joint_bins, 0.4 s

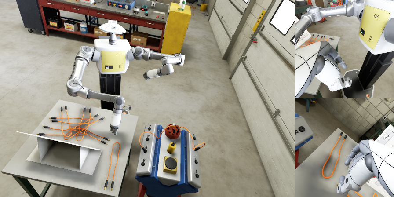R joints 74 33 -77 92 44 -89 100, 740 -71 139, -1 0 -100, 91 -41 -1, 20, tips 15 25 122, 17 74 123, 7 47 80, -11 43 71. L joints 53 81 -27 123 150 -91 -13, 363 257 343, -61 3 -79, 0 100 4, 15, tips 15 -29 134, 16 -73 135, 7 -46 80, -11 -44 71. Torso joints 769. Base. Camera 1518 -228 1200, -68 31 -66, 29 95 14

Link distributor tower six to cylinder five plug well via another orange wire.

118 119 118 112 116 144 132 33 128 132 128 129 126 128 128 128 128 128 128 128 127 128 128 129 127 129 127 37 128 128 128 128 128 128 128 128 128 128 128 128 130 128 128 128
